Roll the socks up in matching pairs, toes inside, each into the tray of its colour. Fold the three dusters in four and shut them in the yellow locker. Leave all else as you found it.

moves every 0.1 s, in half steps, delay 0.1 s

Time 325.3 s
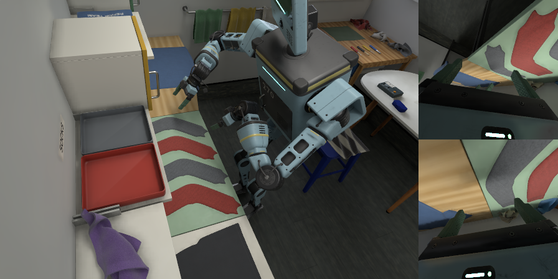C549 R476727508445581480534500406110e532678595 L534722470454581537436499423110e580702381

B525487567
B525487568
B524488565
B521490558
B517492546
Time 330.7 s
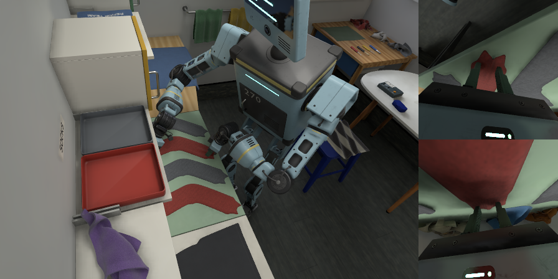C549 R441752435446574459561500421033e481701534 L525752446468594513461500408033e593709382

R500506500502500499490
R501506502502500499503
R501508502502500499494 L500506500499500498493
R500506500501500498490
hold
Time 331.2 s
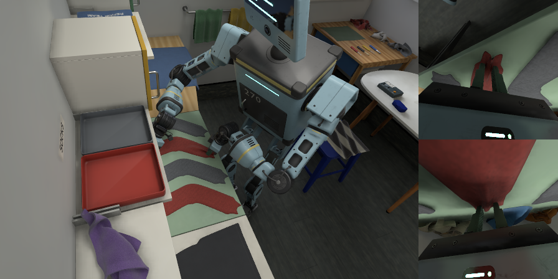C549 R442752435446574459561500421017e481701534 L525752446468594513462500407016e593709382

R499508502500500500503
R499508502500500500494 L502506499500500500493
R501506502502500499491
L500506500501500498503
hold
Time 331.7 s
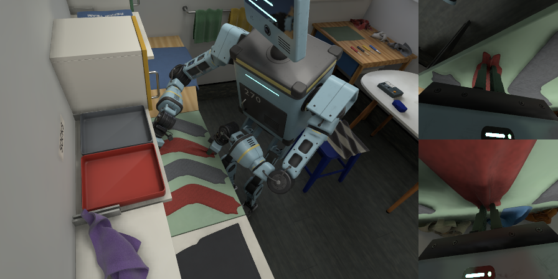C549 R441752436446574459561500421010e481701534 L525752446468594513462500407009e593709382

R500508500499500498497 L500508500499500498494
L500506500500500500494
R501508502501500498503
L502506499499500498504
R500506500502500499495 L502508499499500498495
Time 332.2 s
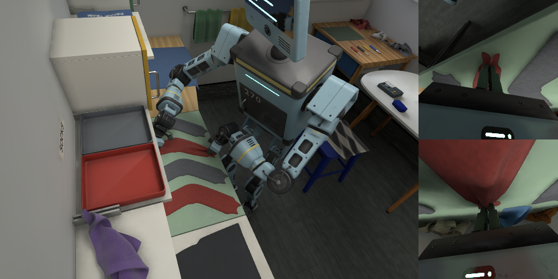C549 R441752435447574459561500421005e481701535 L525752446468594513462500407006e593709382

hold
L501506498
R501508502
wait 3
R501506502 L500508500
hold
hold
R507492504500500500500 L506486500499498496500
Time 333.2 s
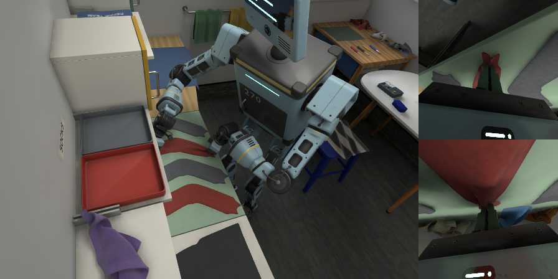C549 R441752435446574459561500421003e481701535 L525752446468594513462500407003e593709383

R517476508498500501500 L511464501498494494500
R519464507497500503500 L509450502496494493500
R519464507 L511450503496494493500
R518466505499500502500 L511450503498492492500
R518468505499500502500 L511450503498492492500
